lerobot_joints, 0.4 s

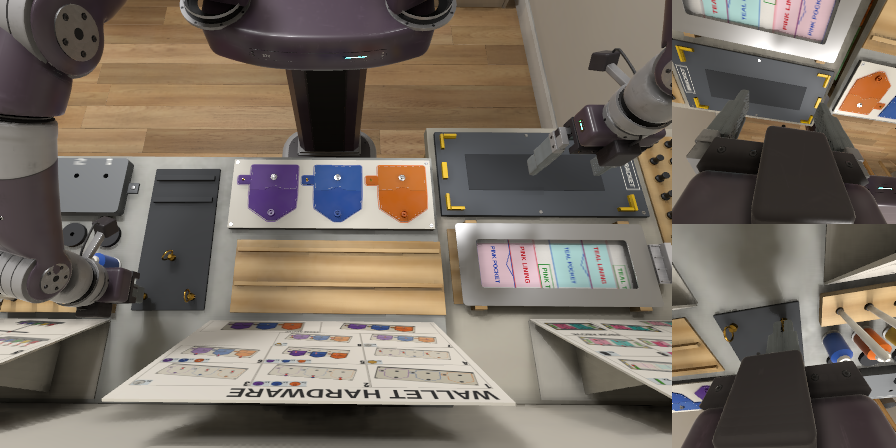R joints 15 59 11 57 0 52 -17, 578 -326 50, 0 0 -100, 3 -100 0, 3. L joints 35 17 20 98 0 45 -35, 379 411 177, 0 0 -100, 0 -100 0, 94. Torso joints 750. Base. Camera 654 41 682, -32 -1 -95, -1 100 0
{"right_j1.pos": 14.9, "right_j2.pos": 59.5, "right_j3.pos": 11.3, "right_j4.pos": 57.0, "right_j5.pos": 0.0, "right_j6.pos": 52.2, "right_j7.pos": -16.6, "right_grip.pos": 3, "left_j1.pos": 35.1, "left_j2.pos": 17.5, "left_j3.pos": 19.9, "left_j4.pos": 97.9, "left_j5.pos": 0.1, "left_j6.pos": 44.8, "left_j7.pos": -35.1, "left_grip.pos": 100, "t1.pos": 749.8, "forward.pos": 0.0, "left.pos": 0.0, "turn_left.pos": 0.0}

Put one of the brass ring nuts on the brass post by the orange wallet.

{"right_j1.pos": 9.2, "right_j2.pos": 44.9, "right_j3.pos": 16.8, "right_j4.pos": 71.5, "right_j5.pos": 0.0, "right_j6.pos": 47.1, "right_j7.pos": -28.7, "right_grip.pos": 0, "left_j1.pos": 35.1, "left_j2.pos": 17.5, "left_j3.pos": 19.9, "left_j4.pos": 97.9, "left_j5.pos": 0.1, "left_j6.pos": 44.8, "left_j7.pos": -35.1, "left_grip.pos": 100, "t1.pos": 749.7, "forward.pos": 0.1, "left.pos": 0.2, "turn_left.pos": 0.0}
